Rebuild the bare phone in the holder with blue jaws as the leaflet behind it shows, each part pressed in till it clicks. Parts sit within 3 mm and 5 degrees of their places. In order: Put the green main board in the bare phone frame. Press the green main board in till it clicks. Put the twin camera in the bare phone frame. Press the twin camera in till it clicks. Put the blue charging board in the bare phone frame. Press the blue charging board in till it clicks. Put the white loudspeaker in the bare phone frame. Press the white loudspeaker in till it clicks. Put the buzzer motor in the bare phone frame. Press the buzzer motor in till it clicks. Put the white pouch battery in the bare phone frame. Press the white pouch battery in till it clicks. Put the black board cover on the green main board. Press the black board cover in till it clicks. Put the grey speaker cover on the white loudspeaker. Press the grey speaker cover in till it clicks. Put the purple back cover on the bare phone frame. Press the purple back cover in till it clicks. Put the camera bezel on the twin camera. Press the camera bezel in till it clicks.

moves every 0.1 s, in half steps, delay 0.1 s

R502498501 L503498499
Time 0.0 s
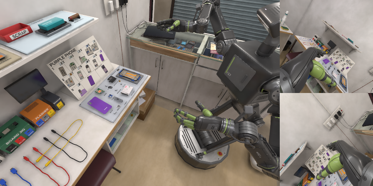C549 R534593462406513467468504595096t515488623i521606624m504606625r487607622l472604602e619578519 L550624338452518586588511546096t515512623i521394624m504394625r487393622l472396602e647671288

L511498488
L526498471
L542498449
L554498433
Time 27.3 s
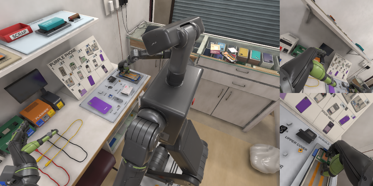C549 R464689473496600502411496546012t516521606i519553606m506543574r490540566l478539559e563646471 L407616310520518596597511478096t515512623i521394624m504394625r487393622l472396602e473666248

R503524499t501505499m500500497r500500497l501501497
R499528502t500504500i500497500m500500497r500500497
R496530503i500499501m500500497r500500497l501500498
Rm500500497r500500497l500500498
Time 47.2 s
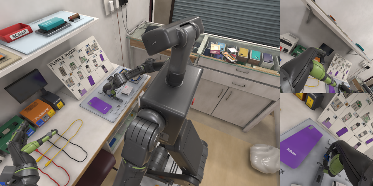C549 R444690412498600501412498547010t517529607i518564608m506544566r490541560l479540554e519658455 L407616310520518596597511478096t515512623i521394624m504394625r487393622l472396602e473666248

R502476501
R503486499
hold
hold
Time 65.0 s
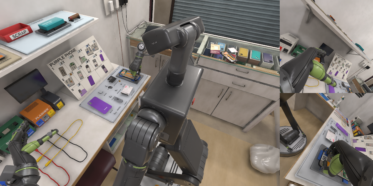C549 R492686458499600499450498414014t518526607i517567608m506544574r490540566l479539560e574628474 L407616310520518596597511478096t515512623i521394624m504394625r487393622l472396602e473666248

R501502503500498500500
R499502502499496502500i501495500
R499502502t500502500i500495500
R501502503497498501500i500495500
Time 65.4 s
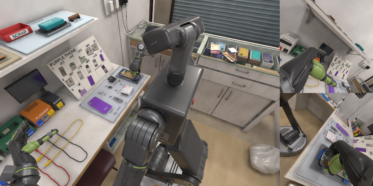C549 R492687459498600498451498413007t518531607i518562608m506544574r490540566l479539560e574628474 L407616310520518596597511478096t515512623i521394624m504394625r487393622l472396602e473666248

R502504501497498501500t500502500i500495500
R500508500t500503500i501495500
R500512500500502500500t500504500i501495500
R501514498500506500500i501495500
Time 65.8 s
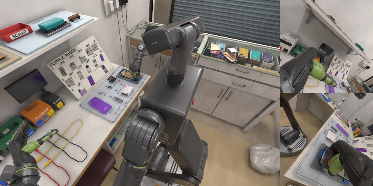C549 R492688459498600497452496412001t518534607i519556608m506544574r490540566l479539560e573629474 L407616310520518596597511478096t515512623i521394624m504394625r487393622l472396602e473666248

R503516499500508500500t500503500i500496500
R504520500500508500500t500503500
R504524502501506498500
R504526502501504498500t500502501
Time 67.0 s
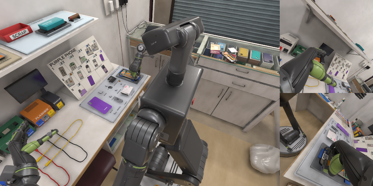C549 R491688459498600497452497412012t518528607i518567608m506544574r490540566l479539560e573629474 L407616310520518596597511478096t515512623i521394624m504394625r487393622l472396602e473666248

R466472492500530500500t500502500i500496500
R446482488503550499500t500504499i501494500e489494503
R430490487503564499500e482498504
R421498487503570499500e473510504
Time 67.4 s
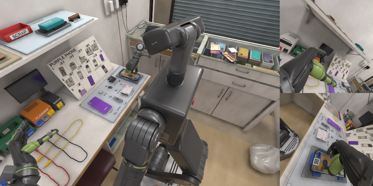C549 R483684457498600499430498429011t518529607i518565608m506544574r490540566l479539560e572628474 L407616310520518596597511478096t515512623i521394624m504394625r487393622l472396602e473666248

R421504487502572501500e464516504
R422510485502570501500
R427512485502566501500
R439514487502554501500
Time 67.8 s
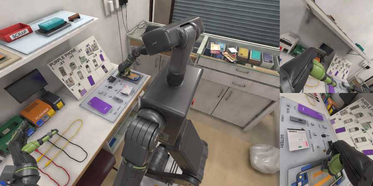C549 R466685454498600500404498473009t518530606i518564608m506544574r490540566l479539560e564631475 L407616310520518596597511478096t515512623i521394624m504394625r487393622l472396602e473666248

R457512492502540501500
R479508496502522501500
hold
R503498499500502500500
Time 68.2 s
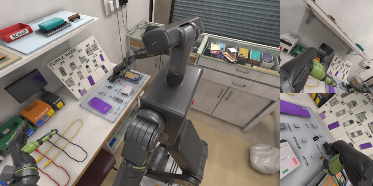C549 R457687453498600501400498497009t518530606i518564608m506544574r490540566l479539560e556636475 L407616310520518596597511478096t515512623i521394624m504394625r487393622l472396602e473666248

hold
R502498501
R502500501
R502508496500504500500
R503514490499510502500
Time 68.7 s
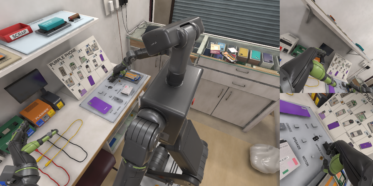C549 R457687453498600500400498497009t518530606i518564608m506544574r490540566l479539560e555636475 L407616310520518596597511478096t515512623i521394624m504394625r487393622l472396602e473666248

R503518490501510503500
R502518492502506501500
R502520496500502500500
R501518498
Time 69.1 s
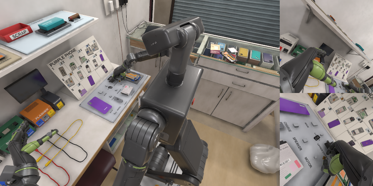C549 R457691451498600501400498503009t518530606i518564608m506544574r490540566l479539560e555639474 L407616310520518596597511478096t515512623i521394624m504394625r487393622l472396602e473666248

R502510501
hold
hold
Ri500498499r500500499l500500499
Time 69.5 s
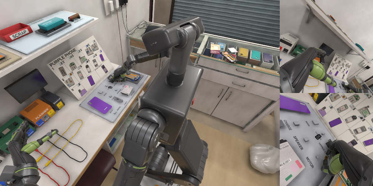C549 R457694451497600500400497503009t518530606i518564608m506544574r490540566l479539560e555640474 L407616310520518596597511478096t515512623i521394624m504394625r487393622l472396602e473666248

Rt499500499i500497499m500500497r500500497l500500497
Ri500497499
R502500501t500501500i501497500m500500497r500500497l501500497
Ri500498500m500500497r500500497
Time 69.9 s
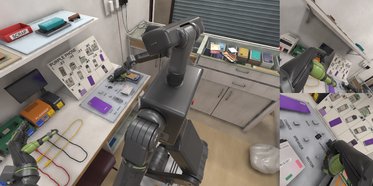C549 R457694451498600500400497503007t517530605i518561607m506544571r490540564l479539557e555640474 L407616310520518596597511478096t515512623i521394624m504394625r487393622l472396602e473666248

Rt500502500i500498500m500500497r500500497l500501498
Rt500502500i500498500m500500497
Ri500498500r500501498l500501499
R503498499t500502500i500498500l500501499
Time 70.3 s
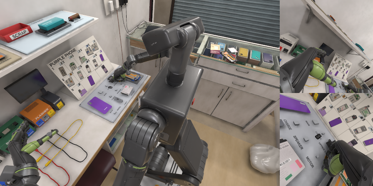C549 R457694451497600501400497503004t517533605i518559606m506544567r490540561l479540555e555640474 L407616310520518596597511478096t515512623i521394624m504394625r487393622l472396602e473666248

R503494499i500498500
R502488501t500502500i500498500
R500480500i500498500
R500476500t500502499i500497499
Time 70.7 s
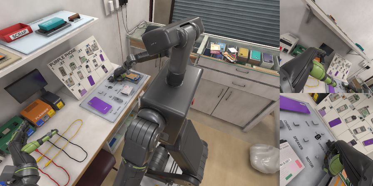C549 R457693451498600500400498503002t517534606i519557607m506544567r490541560l478541554e555639474 L407616310520518596597511478096t515512623i521394624m504394625r487393622l472396602e473666248

R503476499t500503499
R503482499
hold
hold
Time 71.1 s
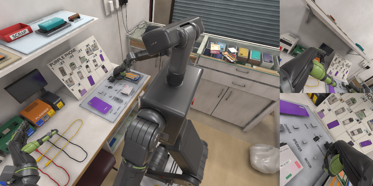C549 R457689451498600501400498503002t517534606i518557607m506544567r490541560l478541554e555638474 L407616310520518596597511478096t515512623i521394624m504394625r487393622l472396602e473666248

hold
R520488508500508500500
R543480517500516500500
R564476524500524500500
R579476529500528500500
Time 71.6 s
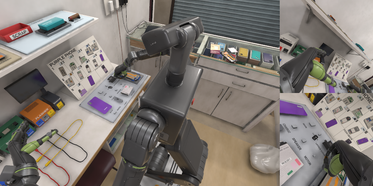C549 R461687453498600501400498509002t517534606i518557607m506544567r490541560l478541554e559636475 L407616310520518596597511478096t515512623i521394624m504394625r487393622l472396602e473666248

R585480532500530500500
R586486533500532500500
R586494530500532500500
R578498529500530500500
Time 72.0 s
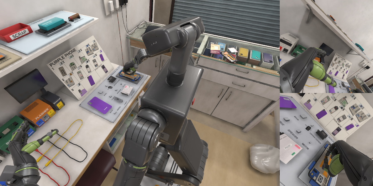C549 R479683459498600501405497531001t517534606i518557607m506544567r490541560l478541554e576627474 L407616310520518596597511478096t515512623i521394624m504394625r487393622l472396602e473666248

R562502523500524500500
R545504517500516500500
R525504508501508498500
hold
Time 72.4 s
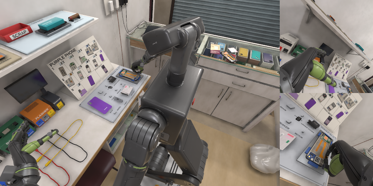C549 R492683464497600501412497547001t517534606i518557607m506544567r490541560l478541554e588617470 L407616310520518596597511478096t515512623i521394624m504394625r487393622l472396602e473666248

hold
hold
hold
hold
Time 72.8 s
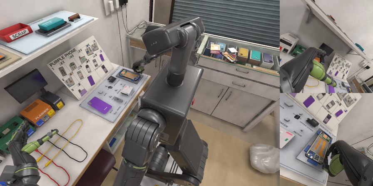C549 R493684465498600502413498549001t517534606i518557607m506544567r490541560l478541554e588617470 L407616310520518596597511478096t515512623i521394624m504394625r487393622l472396602e473666248

hold
R498500499
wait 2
R502498501
hold
R501504498500502500500
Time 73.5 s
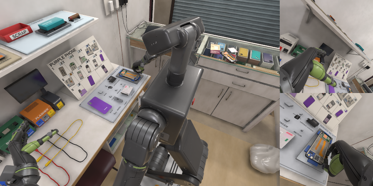C549 R493684465498600502413498549001t517534606i518557607m506544567r490541560l478541554e588617470 L407616310520518596597511478096t515512623i521394624m504394625r487393622l472396602e473666248

R499516493500504500500
R498522490500504500500
R499520493
R499514497
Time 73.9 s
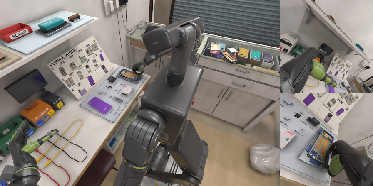C549 R493687463498600501414498551001t517534606i518557607m506544567r490541560l478541554e586619471 L407616310520518596597511478096t515512623i521394624m504394625r487393622l472396602e473666248

hold
hold
hold
Rt500502499i500498499
Rt500499500i500499500
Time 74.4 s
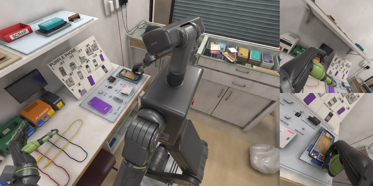C549 R493689463498600501414498551001t517534606i518557607m506544567r490541560l478541554e586620471 L407616310520518596597511478096t515512623i521394624m504394625r487393622l472396602e473666248

Rt500498500i500502500
Rt500497500i500503500
Rt500498500i499504500m500500502r500500502l500500501
Ri499503500m500500504r500499504l500500502
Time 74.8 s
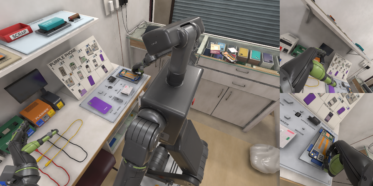C549 R493689463498600502414498551004t517532606i519559607m506544567r490541560l478541554e586620471 L407616310520518596597511478096t515512623i521394624m504394625r487393622l472396602e473666248

Rm500500505r500499505
Rm500500505r500499503l500500502
R502496501m500500502r500500502
R502490501m500500502l500500502
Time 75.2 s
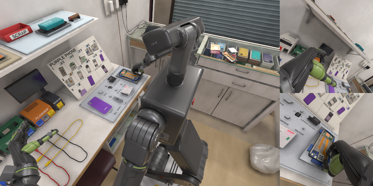C549 R493689463498600502414498551007t517531606i518562607m506543571r490540564l478541556e586620471 L407616310520518596597511478096t515512623i521394624m504394625r487393622l472396602e473666248

R500482500r500500501l501498503
R501474498
R501470498l500499501
R500472500
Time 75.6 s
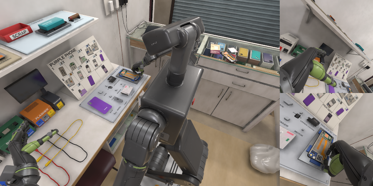C549 R493685463498600502414498551007t517531606i518562607m506543574r490540566l479539559e587618470 L407616310520518596597511478096t515512623i521394624m504394625r487393622l472396602e473666248

R500480500
hold
R500496500
hold
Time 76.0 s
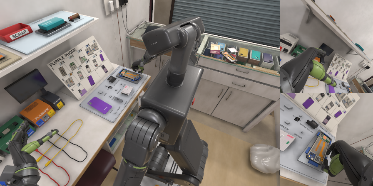C549 R493681463498600502414498551007t517531606i518562607m506543574r490540566l478539559e587617470 L407616310520518596597511478096t515512623i521394624m504394625r487393622l472396602e473666248

hold
Rt504502501i499504503m500500502
Rt524514502i497521509m499500514r500499505l501500501
Rt541531495i501552507m497529545r498509534l500499513
Rt542546482i504566492m496581544r493550554l492521540
Rt521552470i510555481m499601513r493594531l481565537
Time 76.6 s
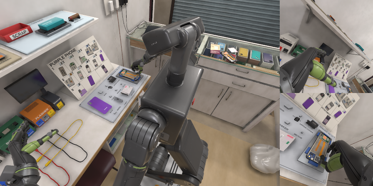C549 R493681463498600502414498551008t542544609i515587618m505546595r490538577l479538563e587617470 L407616310520518596597511478096t515512623i521394624m504394625r487393622l472396602e473666248

Rt498544471i509529482m501574485r494593495l480581509
Rt486528481i506510490l486557487
Rt492511492i501500500m501506495l497520487
Rt496494505i494480517m499479513r500496503l499502498
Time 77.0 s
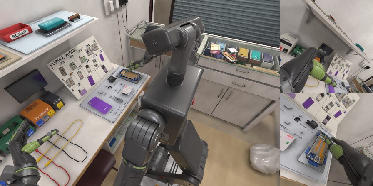C549 R493681463498600502414498551028t561601575i526642599m504646609r482640603l459615592e587617470 L407616310520518596597511478096t515512623i521394624m504394625r487393622l472396602e473666248

Rt495477512i491448528m499431515r502456521l502483510
Rt485463512i492420521m501405481r506412504l512442510
Rt473456502i497434508m503426454r507412464l518425479
Rt473464497i501464498m502468456r505447449l515445460
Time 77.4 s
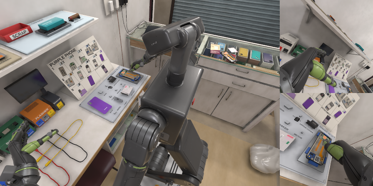C549 R493681463498600502414498551000t550582586i516590628m504575620r485592620l463593602e587617470 L407616310520518596597511478096t515512623i521394624m504394625r487393622l472396602e473666248

Rt481477496i501488498l509481464
Rt492491497i500496499m500499493l503498485
Rt496496498i500495499m500500497r500500495l501500495
R504500500502498505500t498498498i500495499
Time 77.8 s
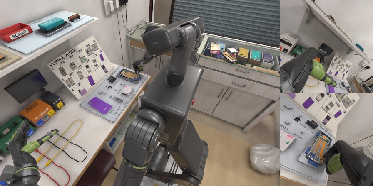C549 R493681463498600502414498551000t523547583i517553626m506543576r490539570l478539562e587617470 L407616310520518596597511478096t515512623i521394624m504394625r487393622l472396602e473666248

R509506500508496515500
R513510497512496520500t499499499
R515510497511494522500
R513512497510494516500i500501500
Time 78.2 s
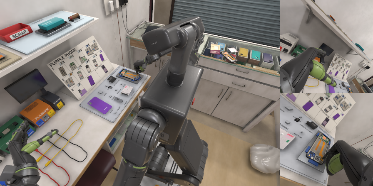C549 R494682463489599506413487549000t521544581i517547624m506543574r490540567l478539560e591614469 L407616310520518596597511478096t515512623i521394624m504394625r487393622l472396602e473666248

R505514498
R499514502
R498516504i500502501
R501520503i500502501
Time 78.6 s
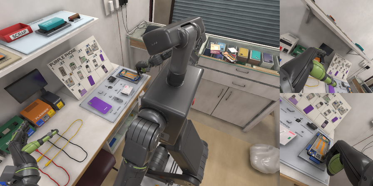C549 R495684463481598510414479545000t521544580i518544623m506543574r490540567l478539560e592612468 L407616310520518596597511478096t515512623i521394624m504394625r487393622l472396602e473666248

R501526503498500499500
R501530503i499504501
R501532503i499505502
R501534503i499505502
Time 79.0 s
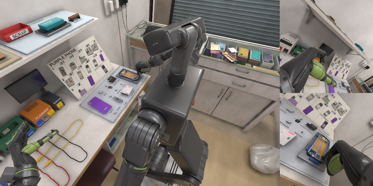C549 R495684463479597511414477545000t521544580i518543623m506543574r490540567l478539560e592612468 L408616309520518596597512478096t515512623i521394624m504394625r487393622l472396602e473666248

hold
Ri499507502
Ri498508503
R503526499i498512504
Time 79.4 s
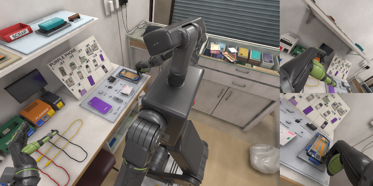C549 R495685464479597511414476545000t521544580i518542622m506543574r490540567l478539560e592612468 L408616309520518596597512478096t515512623i521394624m504394625r487393622l472396602e473666248

R502514496i497514505
R501502498i497514505
R500492500
R501482503i499507502
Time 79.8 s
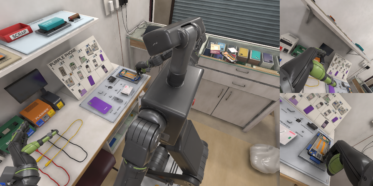C549 R495685463481598510413478545000t521544580i517550625m506543574r490540567l478539560e592612468 L407616310520518596597511478096t515512623i521394624m504394625r487393622l472396602e473666248

R500478500i500499500
R501482498i501495499
Ri501494498
R500496500i501495499
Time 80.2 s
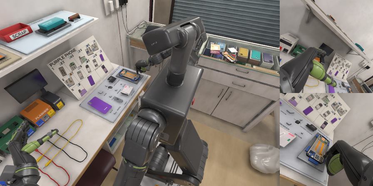C549 R495682463481598510413479545000t521544580i516554626m506543574r490540567l478539560e593610467 L407616310520518596597511478096t515512623i521394624m504394625r487393622l472396602e473666248

hold
hold
R500508500
R500516500
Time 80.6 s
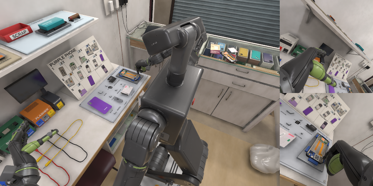C549 R495681463481598510413479545000t521544580i517548624m506543574r490540567l478539560e593610467 L407616310520518596597511478096t515512623i521394624m504394625r487393622l472396602e473666248

R502518501
R501518503
R499518502
R499518502
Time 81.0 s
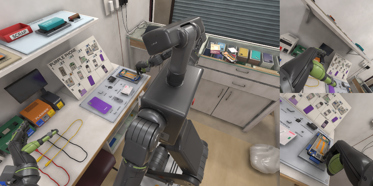C549 R495685463481598510413479545000t521544580i517548624m506543574r490540567l478539560e592612468 L407616310520518596597511478096t515512623i521394624m504394625r487393622l472396602e473666248

R501524503
R503530504
R503534504i499503501
R503538504i499504502
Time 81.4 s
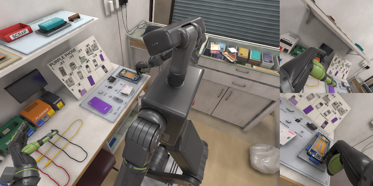C549 R494685464479597511414477545000t521544580i518545623m506543574r490540567l478539560e592613468 L408616309520518596597512478096t515512623i521394624m504394625r487393622l472396602e473666248

Ri499505502
R505538503i499507502
Ri499506502
Ri499505502
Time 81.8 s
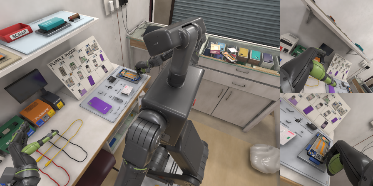C549 R494685464479597511414476545000t521544580i518544623m506543574r490540567l478539560e592613468 L408616309520518596597512478096t515512623i521394624m504394625r487393622l472396602e473666248

Ri499506502
hold
R504542505i498509503
R505544503i498508503
